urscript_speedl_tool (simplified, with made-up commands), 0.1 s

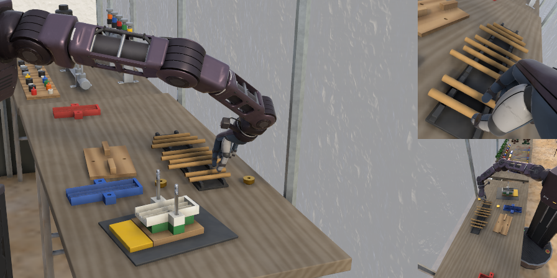R 34 625 1478, -29 95 -12, -36 0 93, 9, tips 13 24 104, 13 55 105, 5 37 63, -8 34 55, -18 33 50. Base. Camera 676, 1 35 94, 100 -2 0

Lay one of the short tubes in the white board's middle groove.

speedl(in_tool([-0.016, -0.006, 0.064, 0.00, 0.00, 0.00]), a=5)
rq_move(225)
set_thumb([0.000, 0.000, 0.000])
set_index([0.000, 0.000, 0.000])
set_middle([0.000, 0.000, 0.000])
set_ring([0.000, 0.000, 0.000])
set_little([0.000, 0.000, 0.000])
set_base([0.000, 0.000, 0.00])
